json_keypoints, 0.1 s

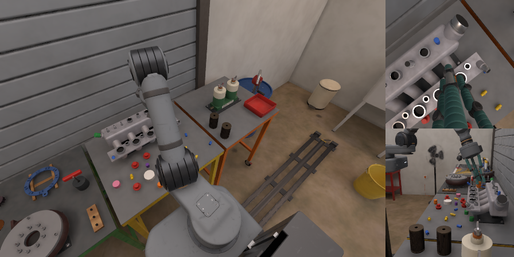R 676 -139 1059, 36 -17 -92, 5 -98 20, 27. Base. Camera 2 121 1717, 52 -40 -76, -61 -79 0
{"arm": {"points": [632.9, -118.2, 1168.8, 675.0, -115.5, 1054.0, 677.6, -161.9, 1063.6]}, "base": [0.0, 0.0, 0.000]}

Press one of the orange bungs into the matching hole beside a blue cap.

{"arm": {"points": [680.0, -108.6, 1177.4, 724.1, -117.9, 1065.7, 725.6, -138.4, 1069.9]}}
